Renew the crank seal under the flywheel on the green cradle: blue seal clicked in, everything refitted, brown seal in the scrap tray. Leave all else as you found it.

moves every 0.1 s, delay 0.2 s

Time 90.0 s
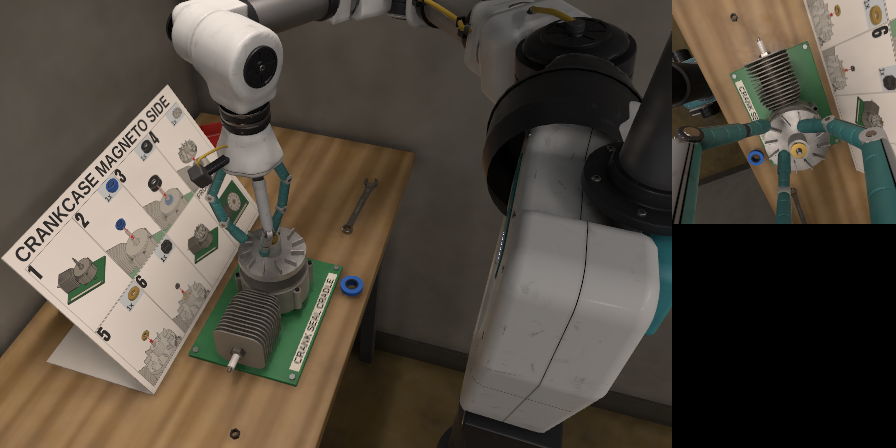C546 R472655398499600499464500593035t500476700i520512699m479512700e530589463

R503521513
R502524504
R501521501
R501513499
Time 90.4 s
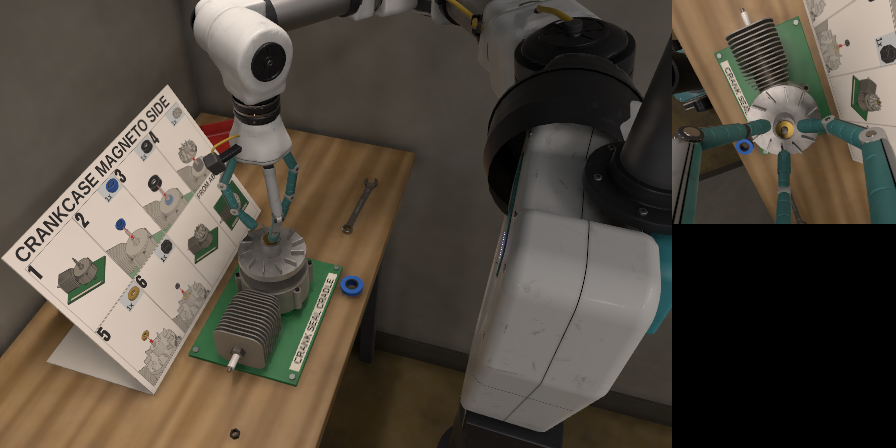C546 R473663404499600500464500593035t500476700i520512699m479512700e537591465

hold
R500501498
Rt500503500i498499500m503498500
Rt500505500i496498500m504497500
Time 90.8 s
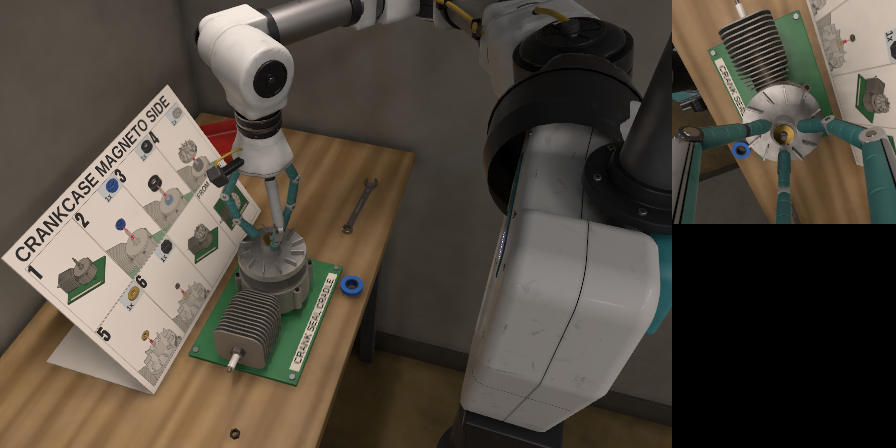C546 R473665404499600500464500593035t500476700i520512699m479512700e537592465

Rt500505500m504497500
Rt500505500i496498500m504497500
Rt500505500i496497500m505498500
Rt500505500m505498500
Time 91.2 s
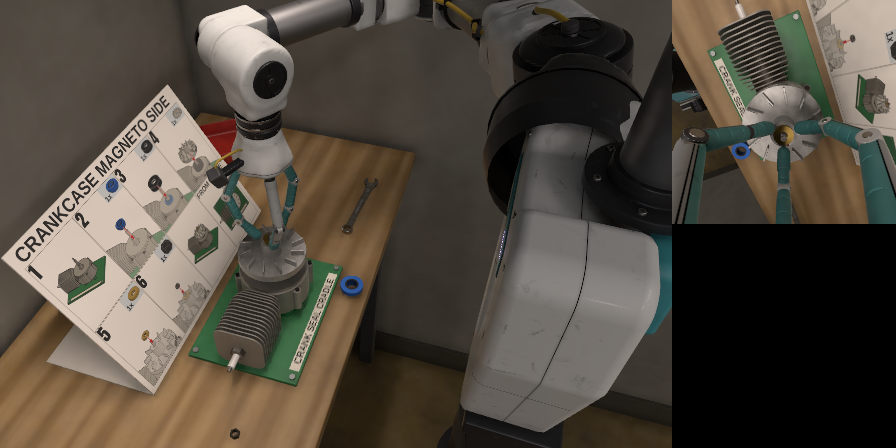C546 R473665404499600500464500593023t500483700i516509699m484509700e537592465

Rt500505500i496498500m501500500
Rt500500499i496498500
Rt500502499i499500500m503498499
Rt500506498i495496498m509494497
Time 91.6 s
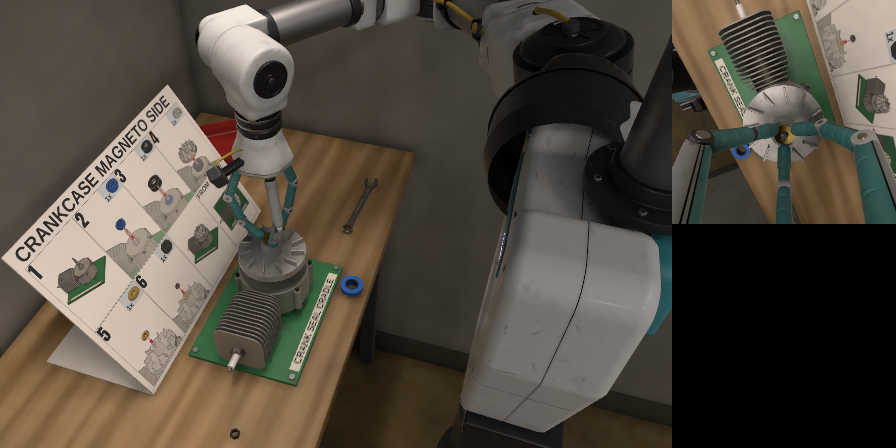C546 R473665404499600500464500593018t500486700i513508700m485509700e537592465

Rt500508498i493495497m511493496
Ri492495497
Rt500506498i493496497m508495497
Rt500507498i491495497m510495497
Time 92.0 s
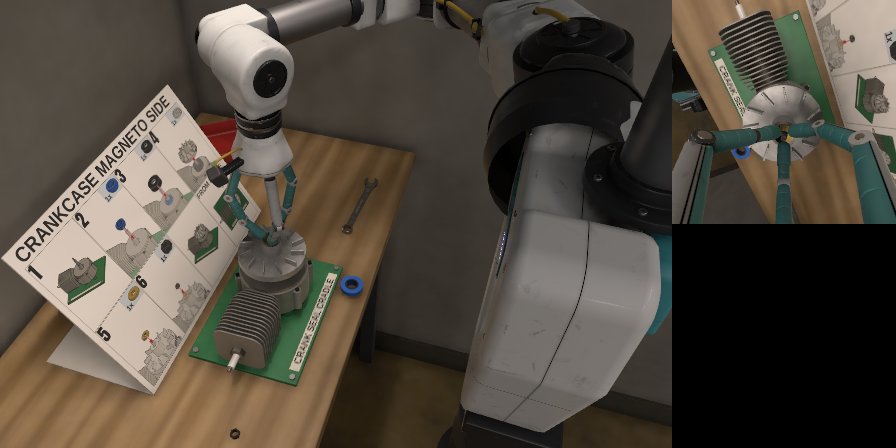C546 R473665404499600500464500593011t500490698i511506699m489506699e537592465

Rt500508497i490494496m511494496
Rt500509497i488493495m513493495
Rt500510497i487493495m514492495
R500496499m514492494e502495500
R500489499
R501479496
R502469492
R503469479
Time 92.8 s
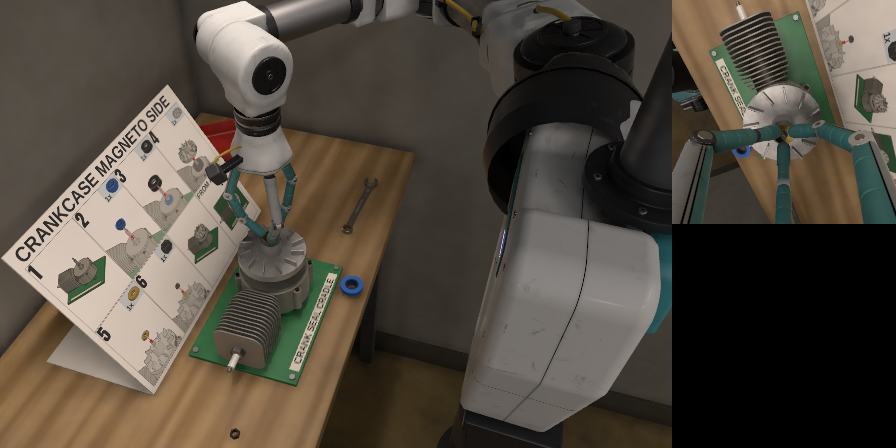C546 R472662404499600500464500593011t500490699i510506699m489506699e537590465

R504477462
R506488447
R507495439
R508497436e447505478
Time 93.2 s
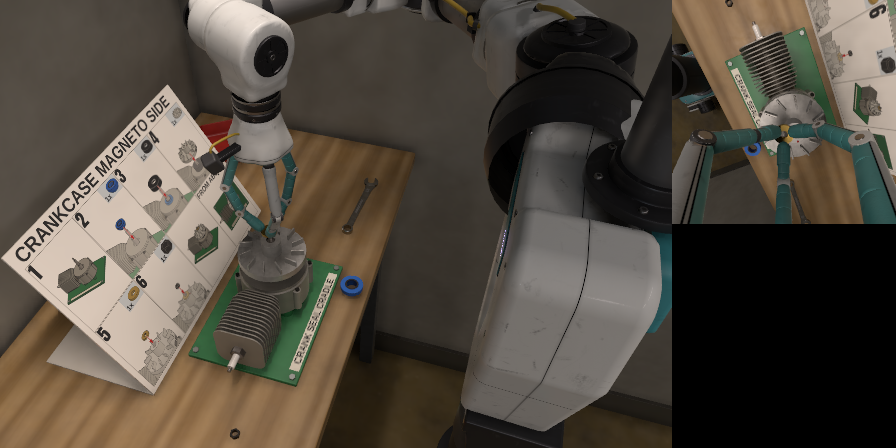C546 R474654393499600500464500593011t500490699i510506699m489506699e528589463

R508498435e445505474
R508499435e443505468
R508501435
R508507437
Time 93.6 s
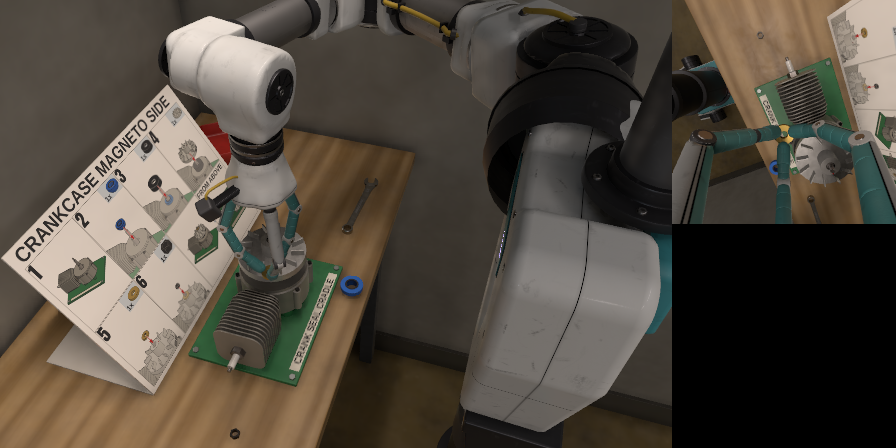C546 R476653371499600500464499593011t500490699i510506699m489506699e507591453

R508516440
R507529449
R505543463
R504554477
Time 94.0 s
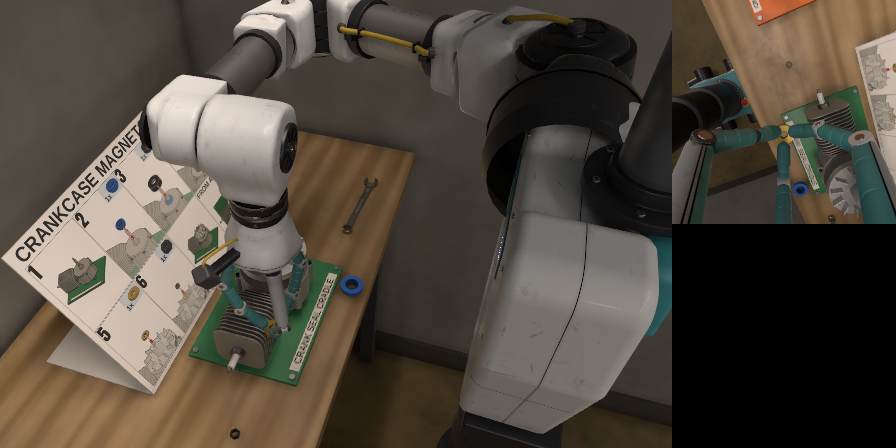C546 R478659351499600501464499593011t500490699i510506699m489506699e489596438

R503560489
R502561496
R501560499
R501556499
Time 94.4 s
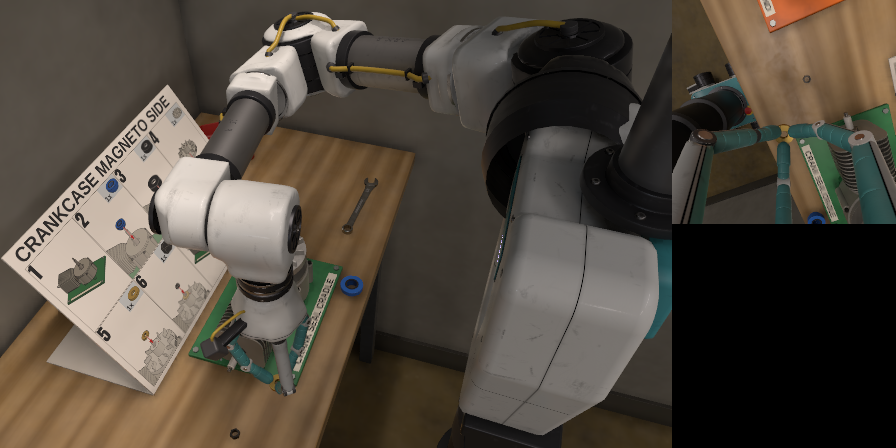C546 R479678345499600500464499593011t500490699i510506699m489506699e488608433

R501549499
R501538499
R501527499
R501517499
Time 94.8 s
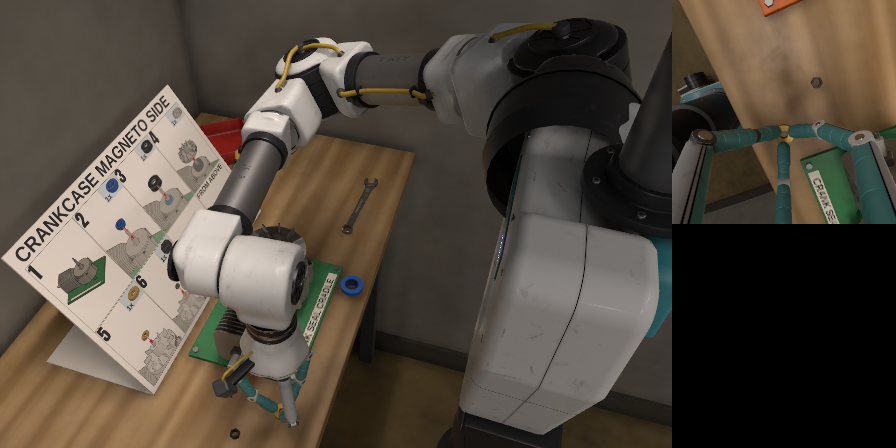C546 R479696346499600500464500593011t500490699i510506699m489506699e492616433

hold
R500503498t500508497i489493495m513493495
Rt500501499i496497498m505497498
Rt500492500i505502500m496503500
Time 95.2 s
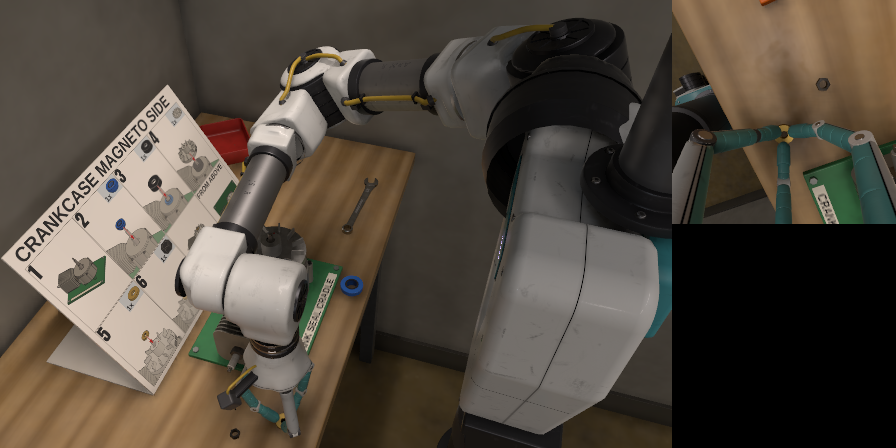C546 R479701346499600500464500593011t500490699i510506699m489506699e493618432

R501499499t500490501i508504501m493505501
Rt500490501i509506501m492506501
Rt500496501i505503501m495503501
hold
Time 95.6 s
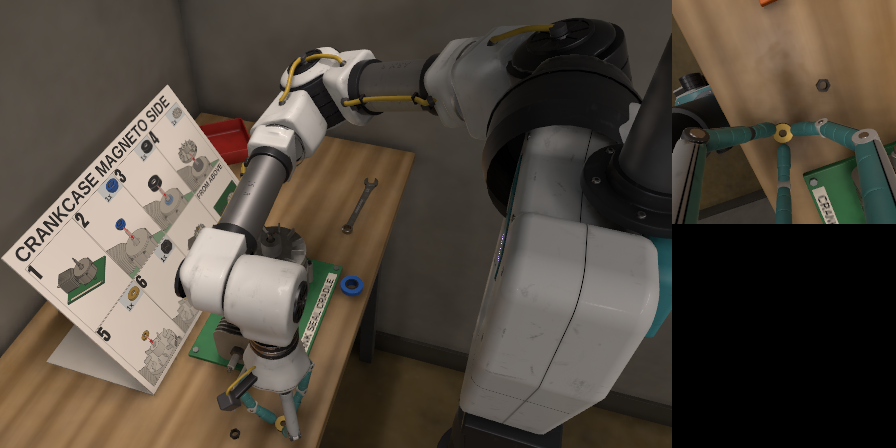C546 R479701345499600500464500593027t500480699i517509699m483510699e493618432

hold
Rm500499500
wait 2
R500486499t500494500i505503500m496503500
R500471499m495503500
R500455499t500495500
R501445499
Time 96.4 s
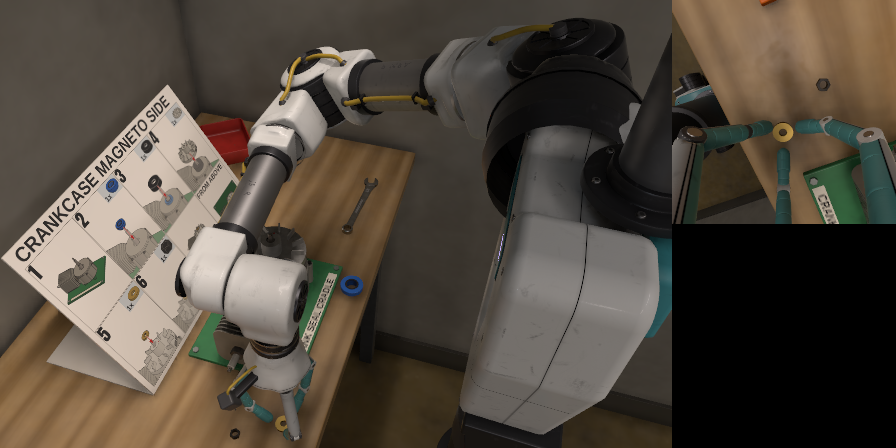C546 R479699346499600500464500593035t500476700i521512699m479512700e493617433

R501439499
R501436500
R500435506
R499438515
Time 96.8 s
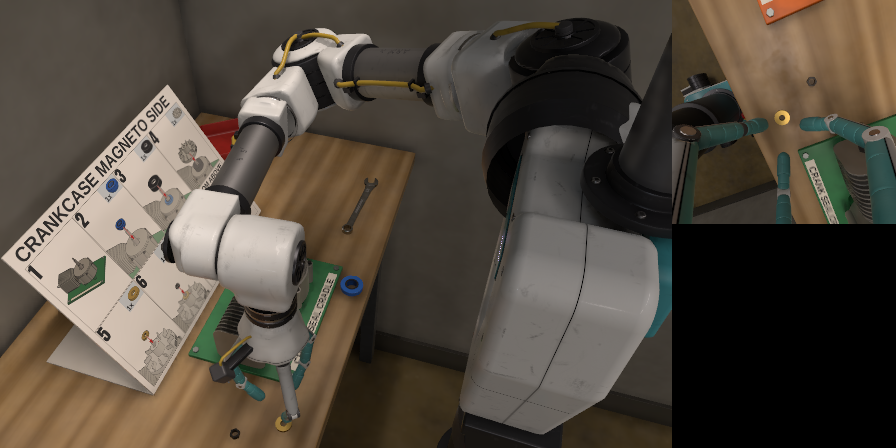C546 R479677346498600500464500593042t500473700i524513699m476513700e489607434

R497447529
R496458543
R495473554
R494485561
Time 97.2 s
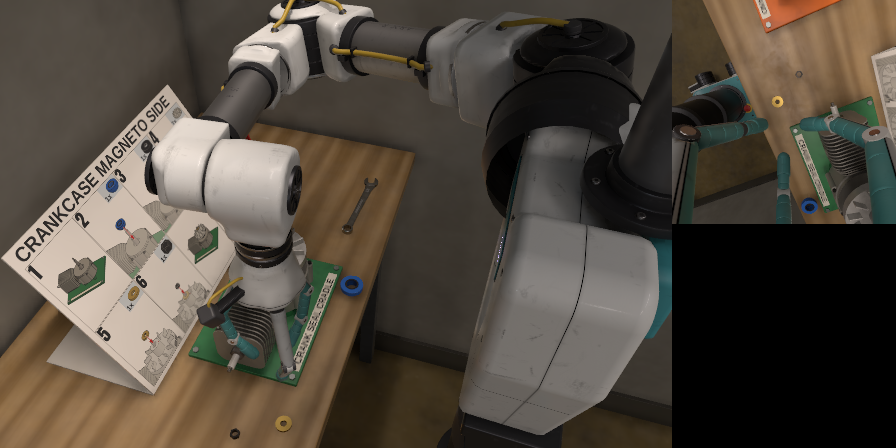C546 R478658354499600500464500593042t500473700i524513699m476513700e493596441

R494493563
R493497564e565488537
R494499564e565487532
R493499563
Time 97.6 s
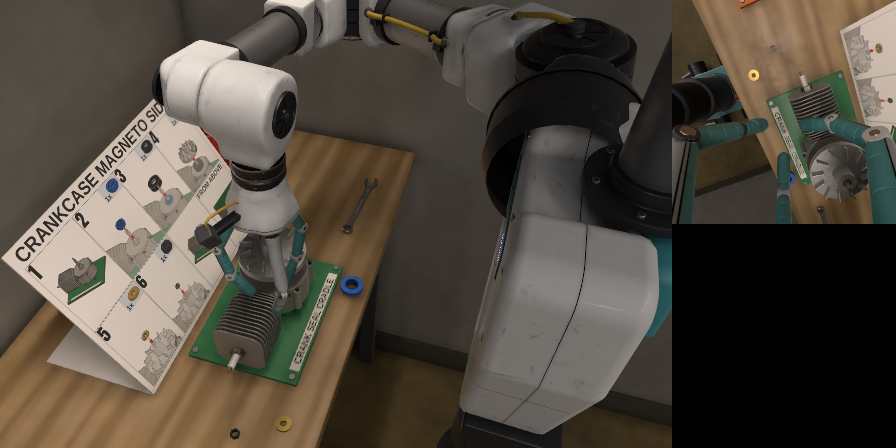C546 R476655373499600499464500593042t500473700i524513699m476513700e513591456

R494500557
R495501550
R496509536
R498518523
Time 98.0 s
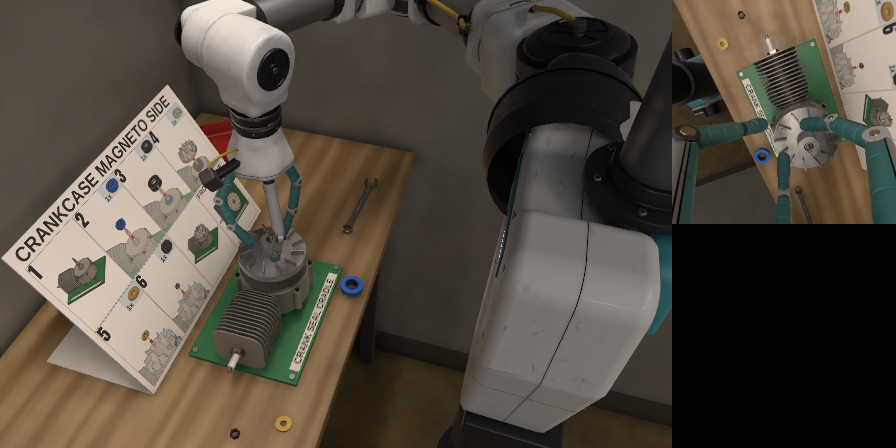C546 R474655395499600499464500593042t500473700i524513699m476513700e532588464

R499526511
R500529504
R500527500
R500522498
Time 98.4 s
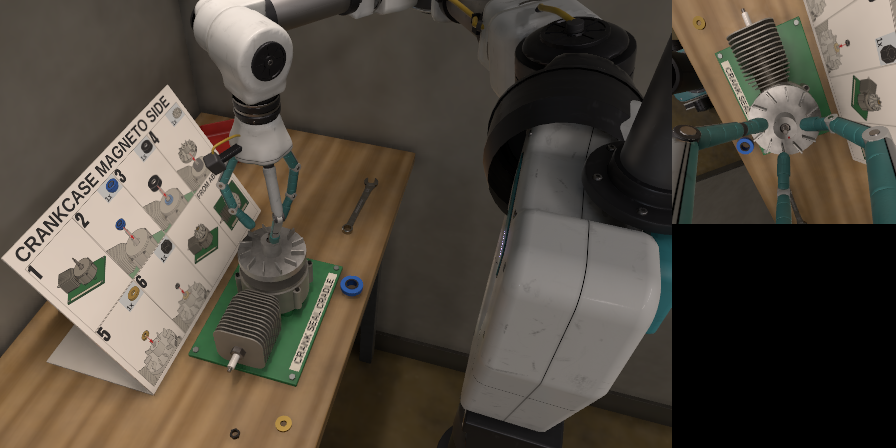C546 R473663404499600500464500593042t500473700i524513699m476513700e537590465

R500513498
hold
hold
Rt500503500i498499500m503499500
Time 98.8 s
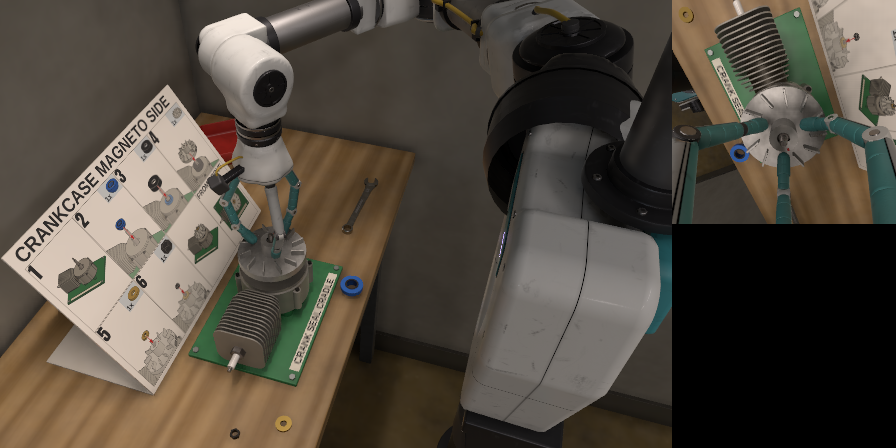C546 R472669404499600500464500593042t500473700i524513699m476513700e537593465

Rt500505500i496498500m505498500
Rt500505500
Rt500505500i496498500m505497500
Rt500505500i496498500m505497500
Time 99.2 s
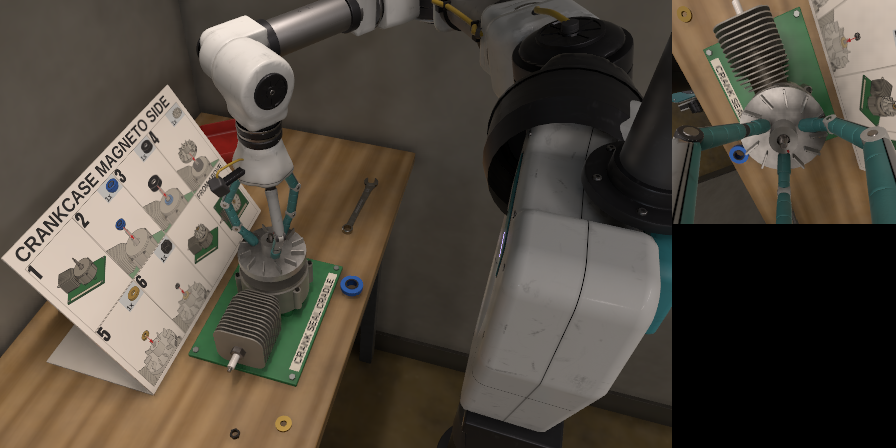C546 R472669404499600500464500593033t500478700i520512699m480512700e537593465

Rt500505500i496498500m501499500
Rt500500499i496498500
Rt500506498i495497498m508495497
Rt500514495i485491494m519489493
Rt500519494i480488492m524486491
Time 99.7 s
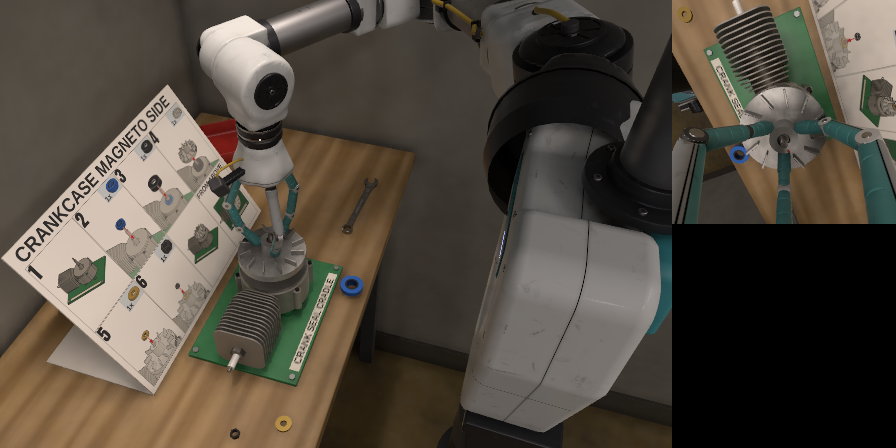C546 R472669404499600500464500593029t500480699i517510700m481511700e537593465

hold
hold
R501491499t500517495
R501482499
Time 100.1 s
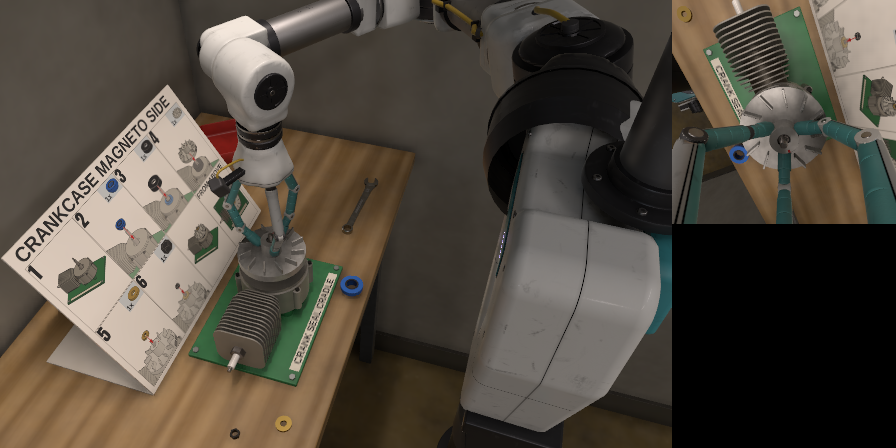C546 R473669404499600500464500593026t500481699i516510699m483511700e537593465

R500469499t500518494i479488491m523485490
R501459500t500520493i475487490m525483489
R503451507t500523492i473485488m528482487
R506451517i471484487m530481486
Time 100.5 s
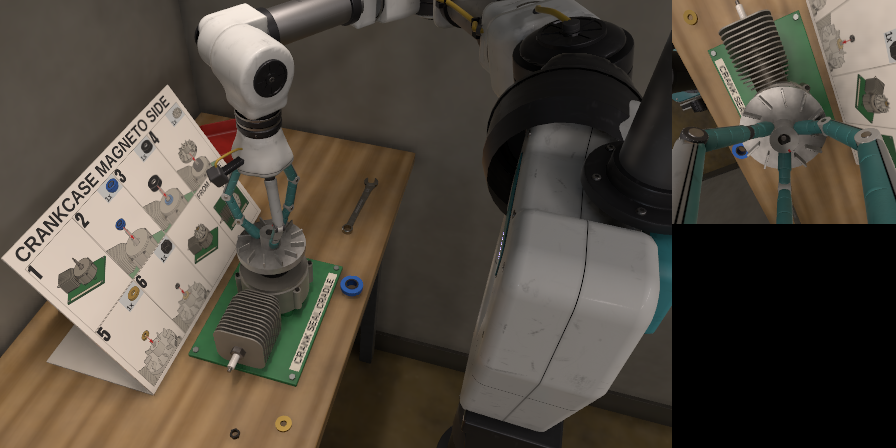C546 R473659404499600500464500593026t500482699i516510699m483511700e537590465

R511464534t500523492
R515480548
R518493558
R519499561
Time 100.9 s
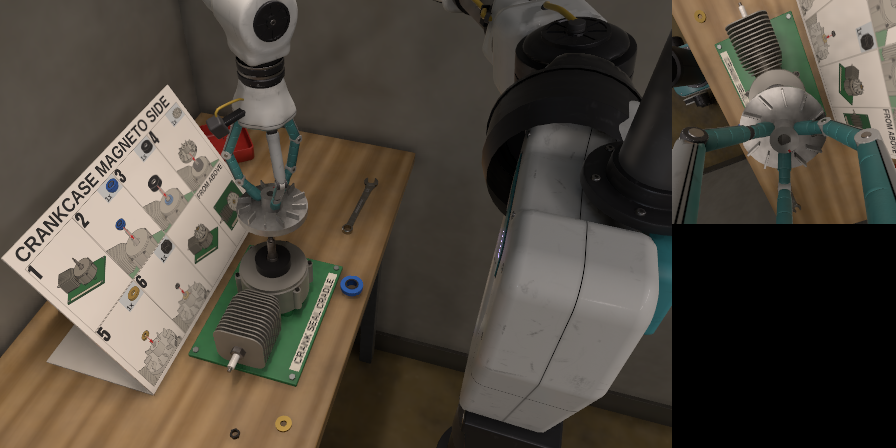C546 R475649414499600500464500593025t500482699i516509699m483511699e547585467

R518507560
R517518555
R513533543
R509547530
